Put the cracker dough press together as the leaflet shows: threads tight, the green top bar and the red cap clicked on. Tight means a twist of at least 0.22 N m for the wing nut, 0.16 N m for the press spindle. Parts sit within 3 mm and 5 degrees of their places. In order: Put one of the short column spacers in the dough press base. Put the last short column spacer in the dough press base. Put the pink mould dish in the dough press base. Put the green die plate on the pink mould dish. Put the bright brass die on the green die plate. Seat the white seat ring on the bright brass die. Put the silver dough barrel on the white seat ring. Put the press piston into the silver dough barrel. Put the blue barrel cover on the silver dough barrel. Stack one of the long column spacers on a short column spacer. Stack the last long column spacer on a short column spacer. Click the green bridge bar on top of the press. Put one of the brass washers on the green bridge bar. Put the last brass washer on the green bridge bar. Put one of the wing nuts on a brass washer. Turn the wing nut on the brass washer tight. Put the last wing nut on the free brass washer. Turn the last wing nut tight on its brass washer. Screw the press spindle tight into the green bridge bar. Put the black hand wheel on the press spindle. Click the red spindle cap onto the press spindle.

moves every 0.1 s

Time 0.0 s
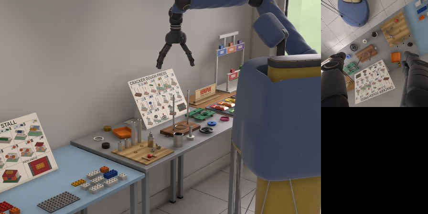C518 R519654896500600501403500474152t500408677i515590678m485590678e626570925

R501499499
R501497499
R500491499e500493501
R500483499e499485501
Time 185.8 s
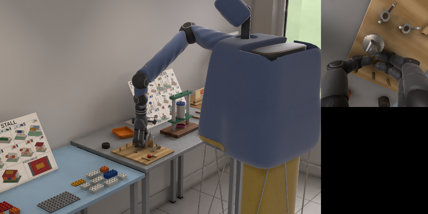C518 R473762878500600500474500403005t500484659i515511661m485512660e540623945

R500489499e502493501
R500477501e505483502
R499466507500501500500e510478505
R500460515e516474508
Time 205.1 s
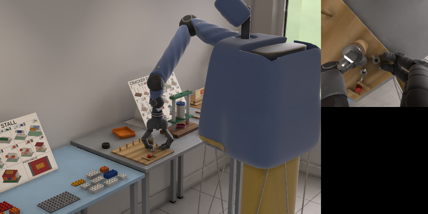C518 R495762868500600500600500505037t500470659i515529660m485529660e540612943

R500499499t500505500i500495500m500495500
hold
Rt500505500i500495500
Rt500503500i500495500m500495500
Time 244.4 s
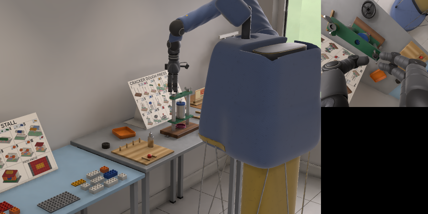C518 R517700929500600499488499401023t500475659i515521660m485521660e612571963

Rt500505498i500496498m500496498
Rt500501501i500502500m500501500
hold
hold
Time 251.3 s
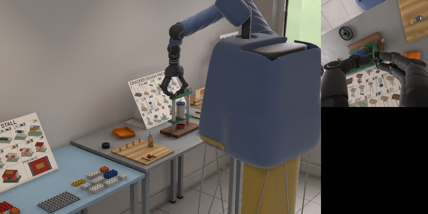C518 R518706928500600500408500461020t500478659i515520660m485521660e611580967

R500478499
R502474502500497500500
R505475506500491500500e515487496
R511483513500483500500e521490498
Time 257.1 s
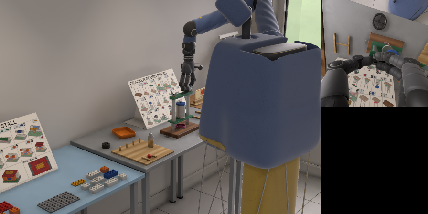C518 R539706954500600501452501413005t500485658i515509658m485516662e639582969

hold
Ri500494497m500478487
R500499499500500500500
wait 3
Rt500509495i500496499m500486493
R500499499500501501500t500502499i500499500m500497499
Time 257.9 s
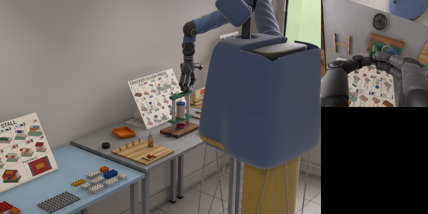C518 R539706954501600501452501412005t500485658i515509658m485517662e639582969

R499499499t500499500i500501500m500501500
Rt500497500i500503500m500502500
Rt500496500i500504500m500503500
Rt500494500i500509500m500505499
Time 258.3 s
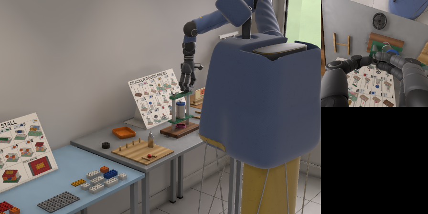C518 R539706954500600501451500413010t500482658i515511658m485519662e639582969

Ri500511501m500504498
Ri500510502m500501498
Ri500504501m500499499
Ri500500501m500498500
Rt500500501
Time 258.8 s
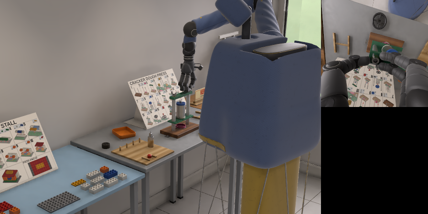C518 R539707954500600500451500413020t500478658i515521660m485521660e639582969

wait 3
R500498499
hold
R500494498
R500485498
R499478497500499500500t500494500i500507501m500506500
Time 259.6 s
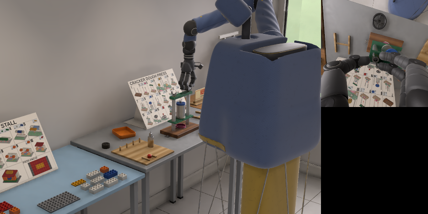C518 R539704954500600501451500413020t500478659i515520660m485521660e640581969

R497476495500497500500
R493478490500491500500i500506500
R487484480500482500500e486487494
R482491472500476499500e477485494
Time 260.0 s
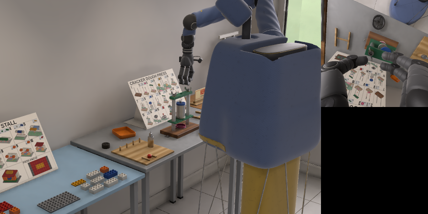C518 R536695950499600500465500406032t500472659i515527660m485526660e638575966

R479494469500472500500e473489495
R478495468499470500500e473492496
R478496467499469500500e472493495
R478499467500469501500e471493494
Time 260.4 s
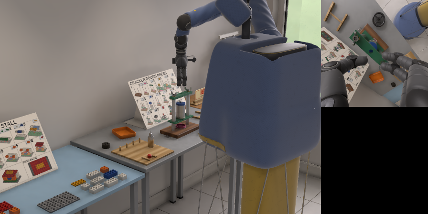C518 R526694936500600500509500400032t500472659i515527660m485527660e624570963

R478501467500469501500e470495494
R478504468499470500500e469497495
R479508470499471500500e469500495
R480512471499471501500e470502495
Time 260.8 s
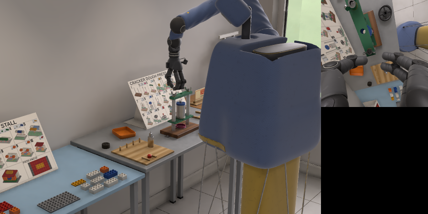C518 R517696922500600500554500416032t500472659i515527660m485527660e609567959

R482516471499470501500
R482519471500470501500
R482522472500471501500
R482523472499471501500e464510493
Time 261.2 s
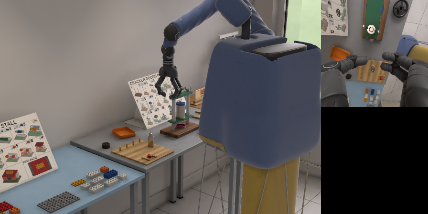C518 R509704912500600500583500444032t500472659i515527660m485527660e593569957

R482523473499470501500
R482523472500470501500
R483523472500471501500
R482522472500471501500e464510488
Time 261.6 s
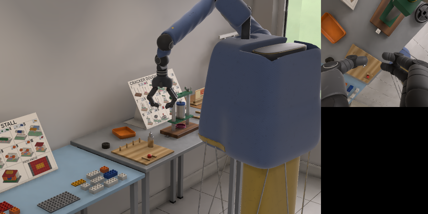C518 R500716898500600500600500492032t500472659i515527660m485527660e576573952

R482522472500470500500e463510485
R481522472500470501500e464512485
R482523472499471501500e466513485
R483522473499472501500
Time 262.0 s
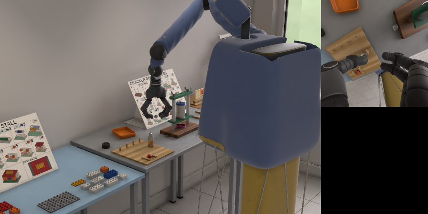C518 R492726886501600500593500537032t500472659i515527660m485527660e559577944

R483522474500473501500
R486519477500476501500
R489513483500483501500
R494507490500490501500
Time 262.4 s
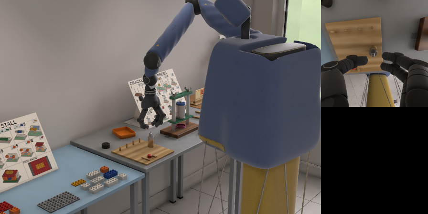C518 R486735877500600500574500567032t500472659i515527660m485527660e547582937

R498502495
R500500498500499500500
hold
hold
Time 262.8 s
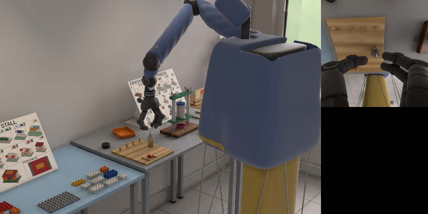C518 R485736876500600500571500570032t500472659i515527660m485527660e546583936

R500509498
R500520498e492515501
R501526498e490519501
R501525498t500506500i500496500m500495500e491520502
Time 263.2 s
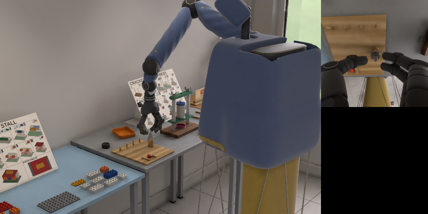C518 R485744875500600500571500570032t500472659i515527660m485527660e543588936

R500521499i500495500e493520503
R501517499t500505500i500495500m500495500e495516503
R501509499t500503500i500495500m500495500e497508501
Rt500497500i500495500m500495500
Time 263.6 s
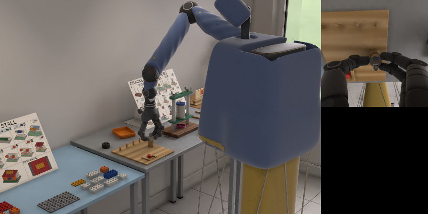C518 R485752876500600500571500570022t500477659i515522660m485521660e540594936

Rt500498500i500499500m500499500
Rt500502498i500498499m500497498
Rt500507496i500495497m500494496
Rt500509495i500493496m500492495
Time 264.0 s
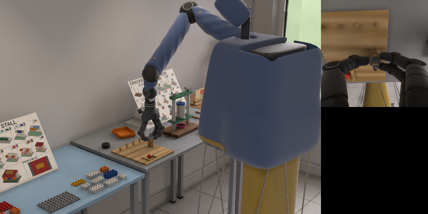C518 R486752876500600500571500570021t500477658i515521660m485520660e540594936

Rm500492496
Rt500508497i500492497m500491497
hold
R499497498
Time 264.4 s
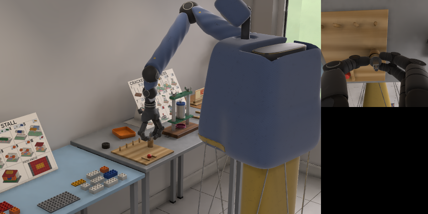C518 R486751876500600500571500570019t500478657i515520660m485519660e540594936

R499489499i500491496
R500479499
R500471499
R501467500
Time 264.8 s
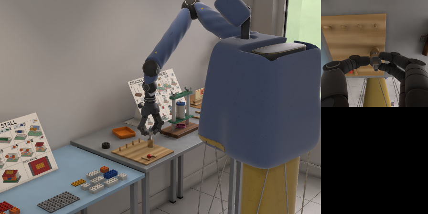C518 R485742876500600500571500570018t500478658i515520660m485519660e543588936

R506464504500498500500e519474503
R512462510500496500500e526470506
R521462519500493500500e536470511
R528463525499491499500e544470515
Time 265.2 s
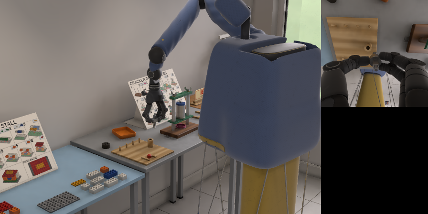C518 R491728881499600500567500575018t500478658i515520660m485519660e555575939

R532463528499490499500
R532463528500490499500
R532464528500490499500
R531464528500489499500e553475509
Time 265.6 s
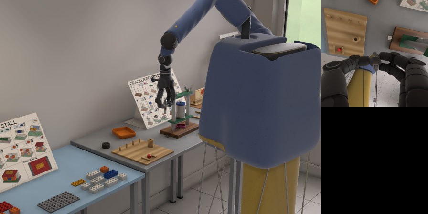C518 R505712894499600500554501584018t500478658i515520660m485519660e578562946

R532465530500489499500e554476506
R532467531500490499500e555480506
R531471535500490499500e555485507
R529475539500489499500e554493509
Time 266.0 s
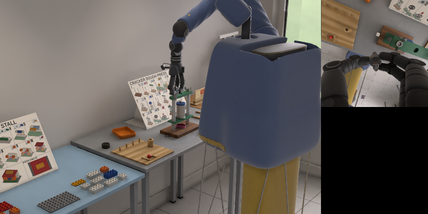C518 R519698908499600499540501592018t500478658i515520660m485519660e603552948

R526480543501489499500e553513520
R521486546501490499500e549532530
R516494547500490499500e539538530
R511500544500491499500e528533523
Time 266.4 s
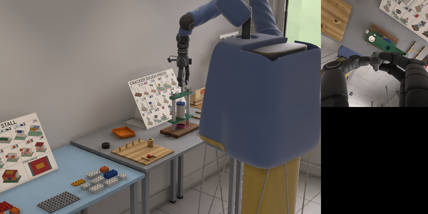C518 R530692931499600499523502597018t500478658i515520660m485519660e626563959

R506503533501494499500
R503502521502496499500
R501500509
R500499502
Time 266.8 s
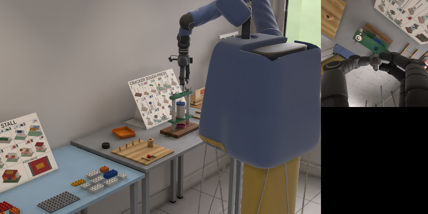C518 R531693939500600499518501598018t500478658i515520660m485519660e630567962

hold
hold
hold
R499499499
R498500499
